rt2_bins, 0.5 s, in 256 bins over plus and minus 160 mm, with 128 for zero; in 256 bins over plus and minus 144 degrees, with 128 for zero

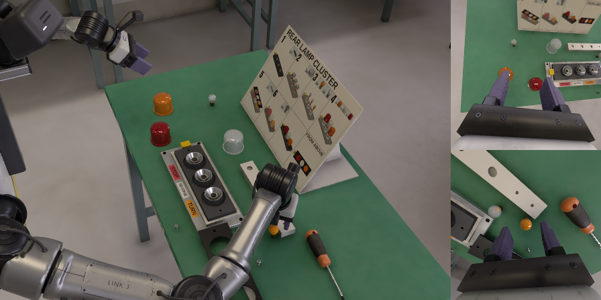R 646 -210 899, 14 15 -98, 74 -68 0, 51. L 497 329 1062, 70 -16 -69, -22 -97 0, 58. Base. Camera 169 -932 1979, 30 65 -70, 91 -41 1

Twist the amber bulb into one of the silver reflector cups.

0 130 131 102 128 128 128 151 128 128 128 128 128 128 99 128 128 128
